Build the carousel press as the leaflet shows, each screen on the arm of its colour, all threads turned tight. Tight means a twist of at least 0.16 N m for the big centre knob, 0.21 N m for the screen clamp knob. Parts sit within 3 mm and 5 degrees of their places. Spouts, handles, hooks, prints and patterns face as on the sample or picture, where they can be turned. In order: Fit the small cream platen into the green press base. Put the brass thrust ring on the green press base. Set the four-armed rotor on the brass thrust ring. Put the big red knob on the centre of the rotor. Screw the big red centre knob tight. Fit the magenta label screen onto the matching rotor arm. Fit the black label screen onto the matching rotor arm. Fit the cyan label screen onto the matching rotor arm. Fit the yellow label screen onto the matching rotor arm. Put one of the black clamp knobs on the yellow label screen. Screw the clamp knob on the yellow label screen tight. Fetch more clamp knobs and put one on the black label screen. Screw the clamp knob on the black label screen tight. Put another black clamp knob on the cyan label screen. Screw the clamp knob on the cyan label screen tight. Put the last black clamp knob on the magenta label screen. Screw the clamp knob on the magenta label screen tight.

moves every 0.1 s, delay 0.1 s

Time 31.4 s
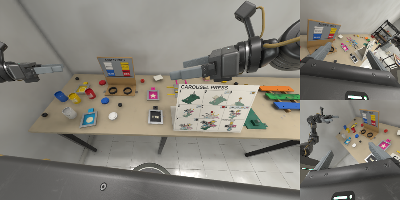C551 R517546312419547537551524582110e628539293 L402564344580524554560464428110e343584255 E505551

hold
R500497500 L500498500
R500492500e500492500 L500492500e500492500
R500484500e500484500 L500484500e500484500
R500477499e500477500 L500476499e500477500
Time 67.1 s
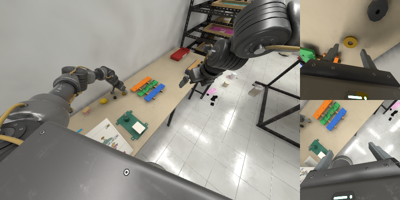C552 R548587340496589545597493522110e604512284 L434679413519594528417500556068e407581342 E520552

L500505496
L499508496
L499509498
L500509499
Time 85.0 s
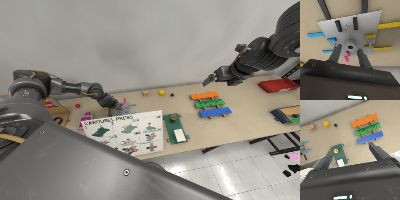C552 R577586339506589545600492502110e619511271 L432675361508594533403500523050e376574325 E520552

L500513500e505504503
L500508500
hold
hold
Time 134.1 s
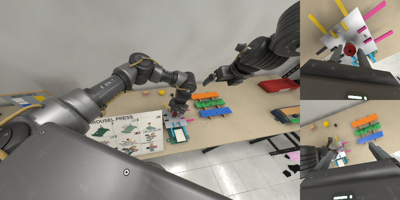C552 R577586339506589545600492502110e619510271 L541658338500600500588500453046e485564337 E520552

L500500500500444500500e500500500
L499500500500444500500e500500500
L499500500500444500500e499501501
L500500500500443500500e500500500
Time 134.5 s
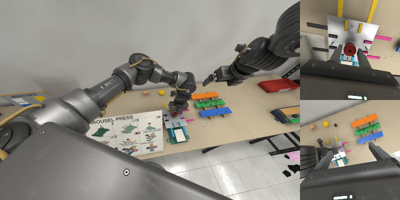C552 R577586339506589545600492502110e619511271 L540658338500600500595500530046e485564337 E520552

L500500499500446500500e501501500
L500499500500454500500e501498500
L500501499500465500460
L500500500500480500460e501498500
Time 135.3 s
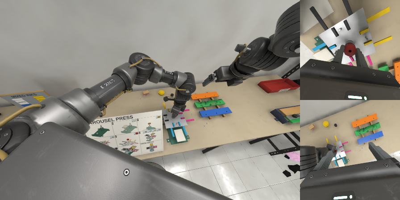C552 R577586339506589545600492502110e619511271 L541658338500600499553500585034e485564337 E520552

L500500500500525500500
L500500500500540500500
L500500500500550500500
L500500500500554500500
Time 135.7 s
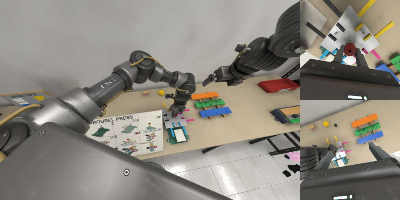C552 R577586339506589545600492502110e619511271 L541658338500600499582500558034e486562337 E520552

L500500500500556500500
L500500500500556500500e508483496
L500500500500555500500e506488497
L500500500500556500500e503494498
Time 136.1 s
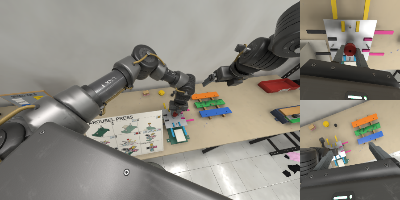C552 R577586339506589545600492502110e619511271 L541659338500600500599500483034e489556336 E520552

L500500500500556500500e501499500
L500500500500555500500e502497499
L500500500500555500500e502498500
L500500500500556500500e500501501
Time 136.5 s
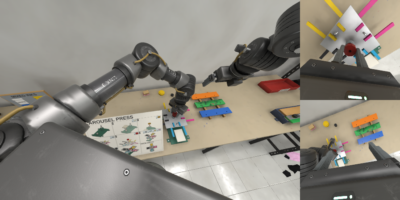C552 R577586339506589545600492502110e619511271 L541658338500600500550500414034e490554335 E520552

L501500500500556500500e500503501
L501500500500556500500
L501500500500556500500e502498499
L501500500500556500500e500501501
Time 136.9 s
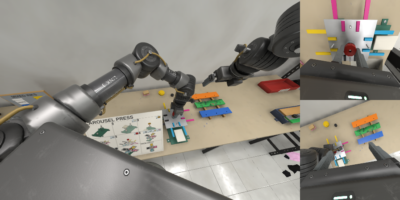C552 R577586339506589545600492502110e619511271 L541659338500600500474500403034e490554335 E520552

L501500499500556500500e498504502
L501500499500556500500
L501500499500554500500e501499500
L501500499500546500500
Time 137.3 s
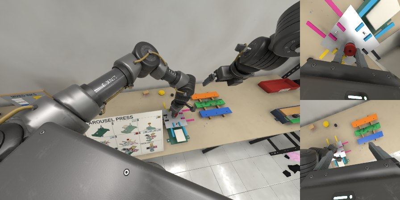C552 R577586339506589545600492502110e619511271 L541658338500600501414500449034e490553335 E520552

L500500499500535500500
L500500499500520500500
hold
L500500499500501500500
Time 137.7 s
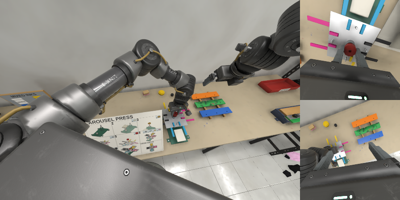C552 R577585339506589545600492502110e619510271 L540658338500600500402500479034e490552334 E520552

hold
hold
L500499499500488500512
L500499500500474500500
L500499500500459500500
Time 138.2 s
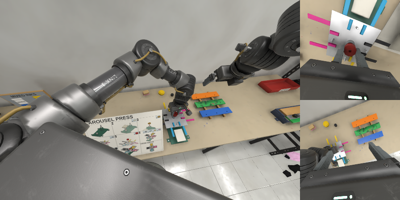C552 R577585339506589544600492502110e619510271 L540658338500600500407500464040e489553335 E520552

L500499500500449500500
L499500500500445500500
L499500500500445500500
L500501501500444500500
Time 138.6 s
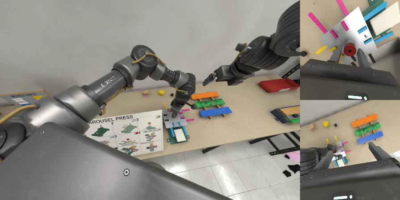C552 R577585339506589545600492502110e619510271 L540658338500600500455500411046e487558336 E520552

L500500500500443500500
L500500499500444500500
L500500500500444500500e498508500
L500500500500444500500e500503500
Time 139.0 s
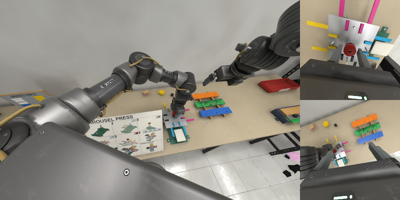C552 R577585339506589545600492502110e619510271 L540658338500600500523500403046e485563337 E520552

L500500500500445500500e500501500
L500500499500444500500e501499500
L500500500500444500500
L499500499500443500500e500501501
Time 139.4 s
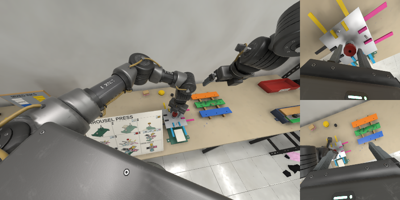C552 R577586339506589545600492502110e619511271 L541658338500600500590500456046e485565337 E520552

L499501500500443500500e501499500
L500499501500444500500e501497500
L500500499500444500500e501500500
L500501499500444500500e501499500
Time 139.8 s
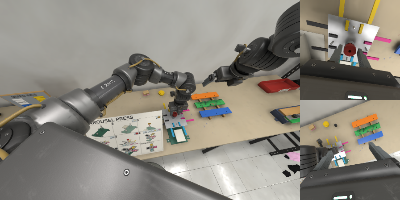C552 R577586339506589545600492502110e619511271 L541659338500600500594500533046e485565337 E520552

L500499500500445500500
L500499500500454500500e499503500
L499501500500465500460e501499500
L500500500500480500460
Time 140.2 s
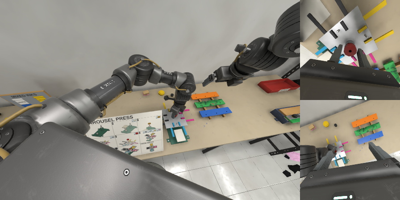C552 R577586339506589545600492502110e619511271 L541659338500600500559500581046e485566337 E520552

L500499500500492500460
L500500499500499500464
L500500500500503500500
L500500500500512500500
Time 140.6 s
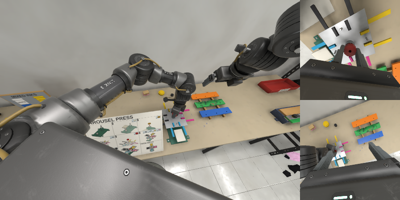C552 R577586339506589545600492502110e619511271 L540659338500600500549500587034e485565337 E520552

L500500500500524500500
L500500500500539500500
L500500500500549500500e505483498
L500500500500554500500
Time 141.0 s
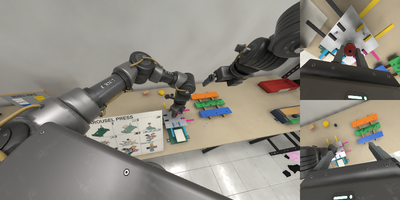C552 R577586339506589545600492502110e619511271 L541659338500600500585500553034e487561337 E520552

L500500500500554500500
L500500500500554500500
L500500500500554500500
L500500500500556500500e503494497
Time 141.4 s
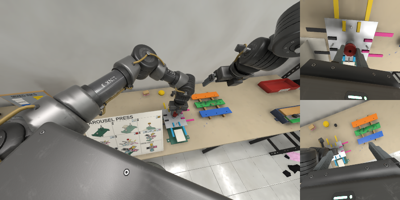C552 R577586339506589545600492502110e619511271 L541659338500600500599500489034e488556336 E520552

L500500500500556500500e500500499
L500500500500555500500e500501500
L500500500500555500500e501500500
L500500500500555500500e501500500
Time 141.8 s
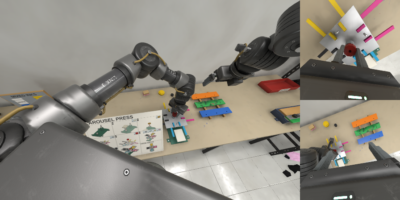C552 R577586339506589545600492502110e619511271 L541659338500600500563500422034e489555335 E520552

L500500500500554500500e501499500
L500500500500550500500e501499500
L500500500500544500500e501499500
L500500500500537500500e500502501
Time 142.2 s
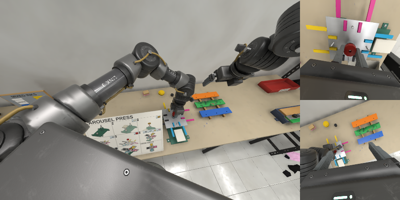C552 R577586339506589545600492502110e619511271 L540659338500600500496500400034e489554335 E520552

L500500500500531500500
L500500500500527500500e500501501
L500500500500524500500
L500500500500521500500
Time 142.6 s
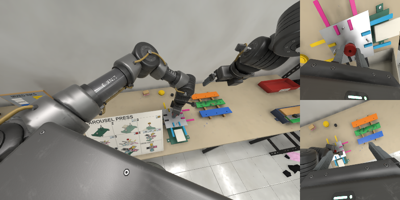C552 R577585339506589545600492502110e619510271 L540658338500600500456500410034e489554335 E520552

L500500499500519500500
L500500499500514500500
hold
hold
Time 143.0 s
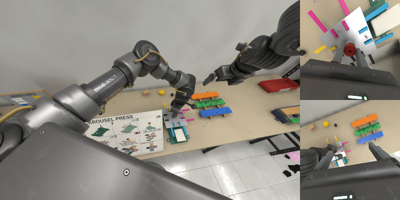C552 R577585339506589545600492502110e619510271 L540658338500600500441500419036e490552335 E520552

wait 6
L500500499500502500500
L500500499500501500500
hold
L500500499500500500500
L500500499500500500510
hold
hold
hold
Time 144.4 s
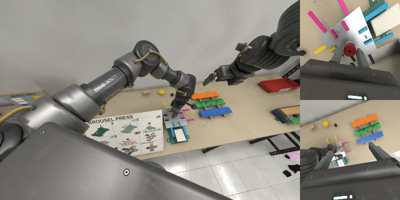C552 R577585339506589545600492502110e619510271 L541658338500600500441500419046e490552334 E520552

L499499501
L499496501
L499492501
L500485504501498498500
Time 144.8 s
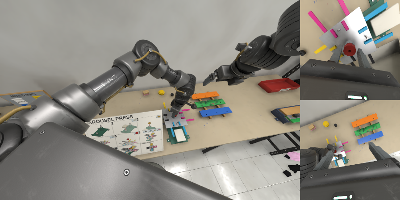C552 R577585339506589545600492502110e619510271 L540657338500600500441500419046e490552335 E520552

L499480509503496496540
L498476519506491493540
L495476527508487489540
L486479532509483487540
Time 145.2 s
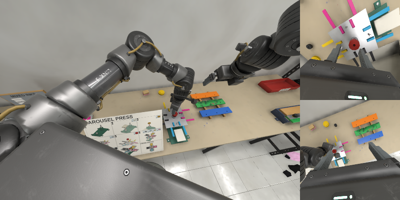C552 R577585339506589545600492502110e619510271 L540649343507600506448509415063e485547338 E520552

L475484532509480487540
L460490526506478490500
L449494517503478493500
L440498511501478496500
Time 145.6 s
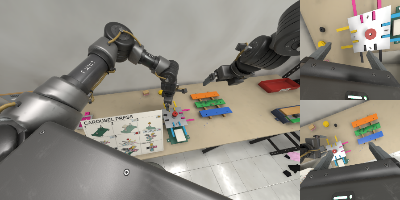C552 R577585339506589545600492502110e619510271 L528643355518596520477524406110e467542345 E520552

L438499508500478497500
L436500508500478497500
L435500508500478497500
L435501507500478497500
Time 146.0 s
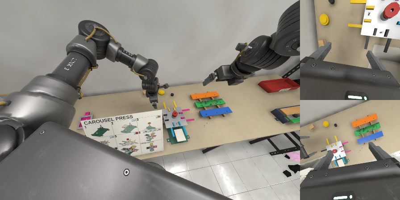C552 R577585339506589545600492502110e619510271 L503642358516595526508525404110e444542350 E520552

L436500506500478497500
L434500505499478498500e444497493
L435500504499479499500
L435500504499479499500e442506486
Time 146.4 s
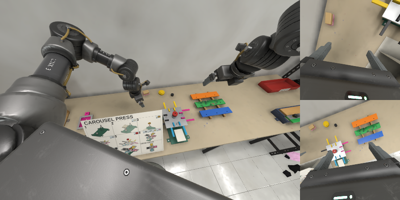C552 R577585339506589545600492502110e619510271 L476643361511595530538524411110e421543349 E520552

L434501503499479500500e441510482
L434500504499480499500
L434500504500480499500
L435500503500479499500
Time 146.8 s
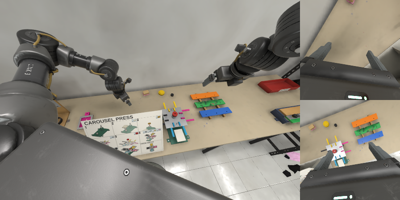C552 R577586339506589545600492502110e619511271 L446643363503595531566522428110e391546339 E520552

L434500501499479499500e448512467
L434500500497479499500e450511462
L432500499496479498500e455507462
L434500499496479498500
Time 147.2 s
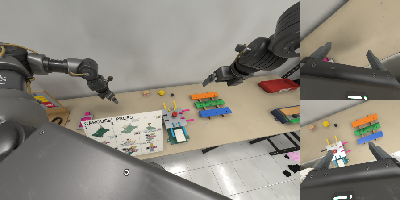C552 R577586339506589545600492502110e619511271 L419644363496596528585518450110e371550324 E520552

L434500498496478498500
L434500497496478499500
L435501496495478499500
L441506493493479499500
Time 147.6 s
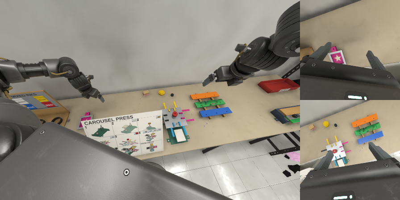C552 R577586339506589545600492502110e619511271 L392644362491598520596513477110e358552309 E520552

L448514487490480498500
L460525478484482496500
L471535470479483494500
L481542466476484493500
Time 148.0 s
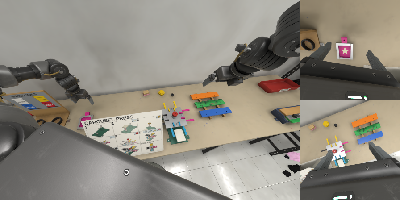C552 R577586339506589545600492502110e619511271 L375653354495600497600505501110e357555307 E520552

L486545465476486494500
L491543471480489495500
L494540479486493496500
L497532488492496498500e516524514
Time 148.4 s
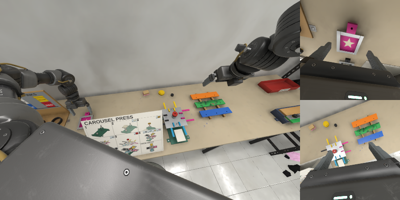C552 R577586339506589545600492502110e619511271 L370671342505595468599500517110e366563318 E520552

L499523495
L500512498
hold
hold
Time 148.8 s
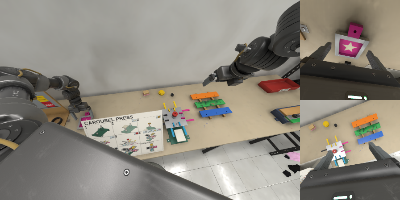C552 R577586339506589545600492502110e619511271 L370677340506594466598500518110e368568320 E520552

hold
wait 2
L500500500
L500500501
hold
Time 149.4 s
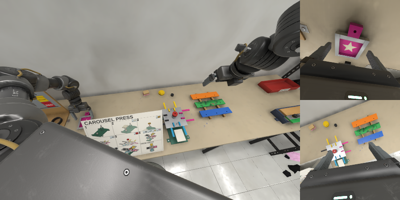C552 R577586339506589545600492502110e619511271 L370677341506594466598500518110e368567320 E520552

hold
hold
L500501500
L501503500
L501507501
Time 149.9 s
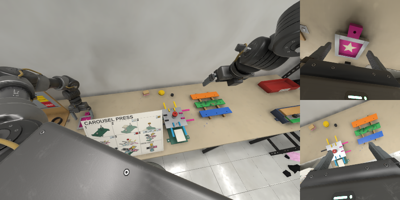C552 R577586339506589545600492502110e619511271 L370678341506594466598500518110e369568320 E520552

L500511501
L500513500
L500512500
L500507500
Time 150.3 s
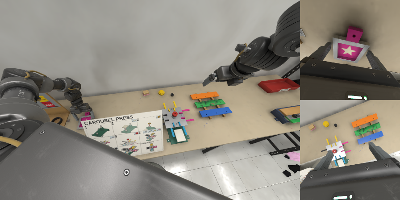C552 R577586339506589545600492502110e619511271 L370682341506594466598500518110e370570321 E520552

hold
hold
L500500499500500500460
L500500500500500500460
L500500500500500500460
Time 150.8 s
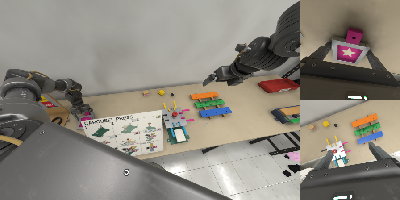C552 R577586339506589545600492502110e619511271 L370683341506594466598500518100e371572322 E520552

L500500500500500500460
L500499500500500500490
L500493500500500500490
L500486500500500499490
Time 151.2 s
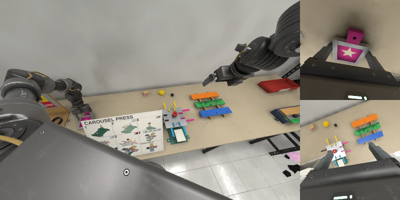C552 R577586339506589545600492502110e619511271 L370683341506594466598500518099e371572322 E520552

L500476500
L500470500500500500500
L501475500
L501484499
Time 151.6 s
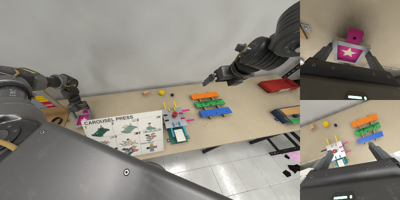C552 R577586339506589545600492502110e619511271 L370672341506594466598500518099e367565319 E520552

L500493499
hold
hold
hold
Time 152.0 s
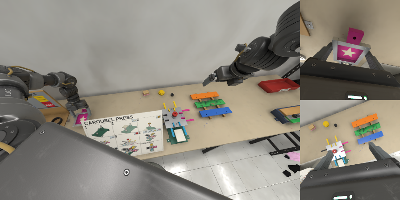C552 R577586339506589545600492502110e619511271 L370671341506594466598500518099e366564318 E520552

hold
R506500500500501500500 L507495503502499501500
R513500501500502500500 L514490506505497502500
R527500501500505500500 L525482511509494503500
R540500498500508499500 L535476514512491503500
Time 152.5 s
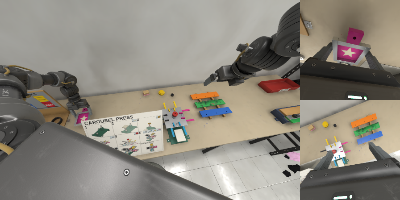C552 R581586339507589544600492500110e622511269 L373668342505595471598501521099e364562315 E520552

R552499493500511499500 L544469518515489504500
R558499487501512499500e524502472 L549466520516488504500
R555500480500512500500e521495468 L550464522517487503500
R547500476500510500500e518494468 L551464522517487502500
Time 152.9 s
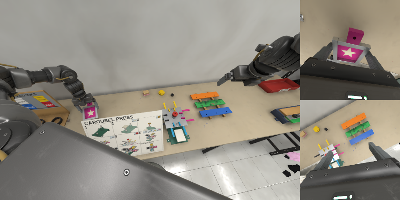C552 R601586336515589543598491485110e630512259 L391656350502600492593501536099e360557312 E520552

R532500479500508499500 L549465521517487502500
R520499484500505499500 L549466522518487501500
R509500492 L550467522517487500500
R504500498500501500500e502501497 L552469520515487499500e527487530
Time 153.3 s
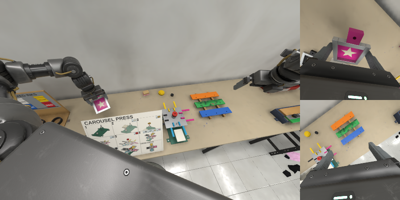C552 R613586329519589541597491476110e634512252 L409643358499599514586493550099e363555316 E520552

Re499499500 L555475515512488497500e535483536
L558482510508488495500e542478537
L561490504504488493500e546479536
L563495501501488491500e550486534
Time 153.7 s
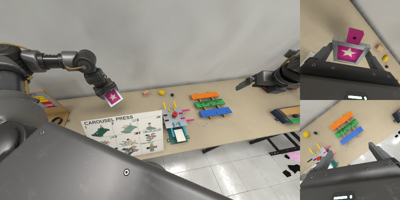C552 R614586328519589541596491475110e634512251 L434632365499595532575479563099e381546332 E520552

L564499499500489490500e551493530
L565500498499489490500
L565500498498489490500
L565499498498489490500
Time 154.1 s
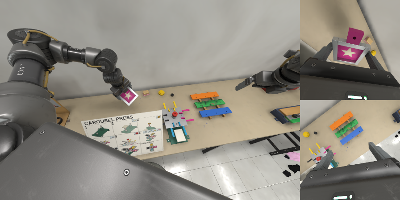C552 R614586328519589541596491475110e634512251 L457632365506594533562471573099e397544342 E520552

L565500498498489490500
L564500497498489490500e552501513
L565499496497489491500
L565499495497489491500
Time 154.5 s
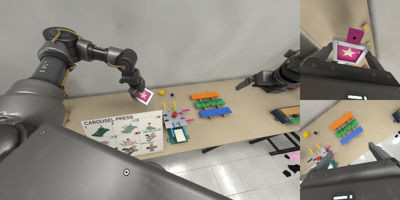C552 R614586328519589541596491475110e634512251 L487632364514594531543466584099e424545350 E520552

L565499494497489491500
L565499495497489491500
L565499494496489492500
L565499493495489492500e552506495
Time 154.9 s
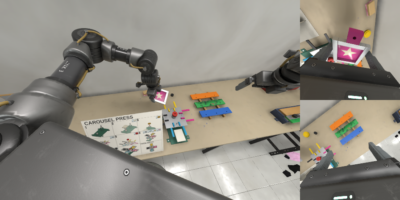C552 R614586328519589541596491475110e634512251 L514632362520593529525466591099e445549350 E520552

L564499488493489492500e550505492
L563499484491489491500e547509491
L561499477489488491500e545511489
L560499473486488492500e542514486
